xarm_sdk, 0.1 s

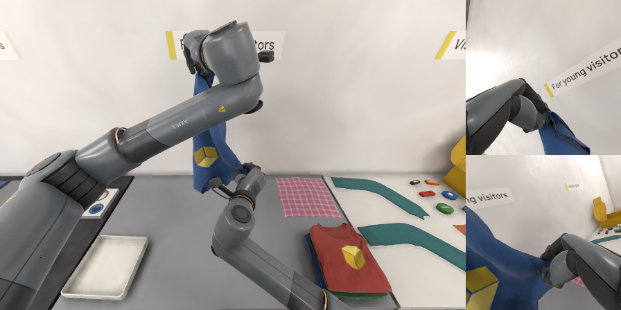R 597 -26 1083, 86 32 -39, 44 -86 25, 0, tips 17 44 121, 24 57 124, 6 56 124, -13 52 121. L 664 76 1373, 68 24 -69, -58 -40 -71, 0, tips 14 -39 123, 24 -51 125, 6 -53 125, -13 -48 121. Base. Head 0 35. Camera 139 0 1467, 82 0 -58, 0 -100 0
right.set_servo_cartesian([597.4, -26.1, 1083.2, 147.1, -62.6, 56.6])
right.set_gripper_position(0)
right.move_thumb(16.8, 43.8, 120.7)
right.move_index(24.4, 57.0, 124.1)
right.move_middle(5.6, 56.3, 123.7)
right.move_ring(-13.0, 52.0, 121.0)
left.set_servo_cartesian([664.3, 75.5, 1372.6, -134.2, -7.8, -63.0])
left.set_gripper_position(0)
left.move_thumb(14.1, -38.9, 123.2)
left.move_index(23.8, -51.1, 125.1)
left.move_middle(5.6, -53.2, 124.7)
left.move_ring(-12.6, -47.9, 121.2)
base.move(0.0, 0.0, 0.0)
head.move(0.0, 35.1)

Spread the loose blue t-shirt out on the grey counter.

right.set_servo_cartesian([595.1, -35.9, 1095.2, 143.8, -56.6, 63.5])
right.set_gripper_position(2)
right.move_thumb(21.8, 69.7, 106.7)
right.move_index(22.5, 38.4, 115.9)
right.move_middle(5.6, 47.9, 120.2)
right.move_ring(-13.1, 52.1, 121.0)
left.set_servo_cartesian([658.4, 97.2, 1367.2, -135.3, -6.7, -65.3])
left.move_thumb(22.2, -73.9, 105.1)
left.move_index(21.9, -28.4, 114.4)
left.move_middle(5.6, -42.5, 119.5)
left.move_ring(-13.1, -48.4, 121.1)
head.move(0.0, 35.2)
